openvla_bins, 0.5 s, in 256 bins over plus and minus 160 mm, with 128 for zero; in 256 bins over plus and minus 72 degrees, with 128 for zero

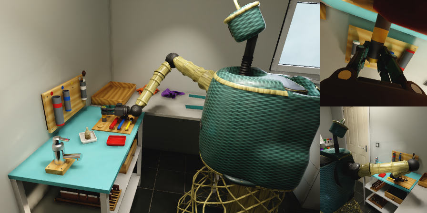R -398 23 1437, -99 -3 12, -12 39 -91, 30. Base. Camera 731, 7 -91 -40

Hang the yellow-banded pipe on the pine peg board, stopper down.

126 107 118 137 129 127 0 128 128 128
